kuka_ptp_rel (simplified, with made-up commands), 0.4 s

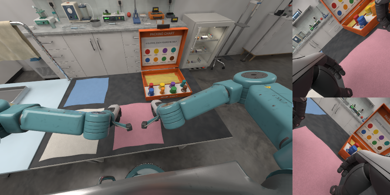R joints 82 33 -103 134 28 -94 105, 393 -91 57, 1 0 -100, 100 0 1, 36, tips 15 22 124, 21 72 125, 4 73 125. L joints 80 35 -101 135 27 -95 103, 392 99 58, 1 0 -100, -100 0 -1, 36, tips 15 -22 125, 21 -72 126, 4 -72 125. Torso joints 275. Base. Head -8 52. Camera 155 -10 523, 61 -9 -79, -14 -99 0

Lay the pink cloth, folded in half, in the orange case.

R: PTP_REL {A1 -2.42, A2 -0.31, A3 -2.66, A4 -2.59, A5 -3.53, A6 2.38, A7 -0.01}
R: GRIP(35.4)
L: PTP_REL {A1 -1.83, A2 -0.49, A3 -3.32, A4 -3.14, A5 -3.95, A6 3.05, A7 1.00}
L: GRIP(35.7)
